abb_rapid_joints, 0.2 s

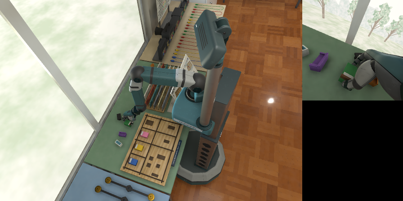R joints -24 71 108 -40 30, 518 232 809, 0 32 -95, 100 0 0, 36, tips 15 11 124, 15 81 125, 6 44 68. Torso joints 797. Base. Camera -177 719 2203, 37 -44 -82, -86 -49 -12
MoveAbsJ [-23.6,71.1,108.1,-40.3,29.7], vmax, fine, tool0;
g_MoveTo 36.2;
Set_thumb [15.2,11.2,124.3];
Set_index [15.2,81.0,125.2];
Set_middle [6.3,43.8,67.9];
Set_torso [796.9];
Set_base [0.0,0.0,0.0];

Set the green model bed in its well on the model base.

MoveAbsJ [-23.9,66.3,110.7,-35.6,24.4], vmax, fine, tool0;
g_MoveTo 21.2;
Set_thumb [16.2,30.7,121.8];
Set_index [17.1,63.7,123.5];
Set_middle [6.3,43.8,65.4];
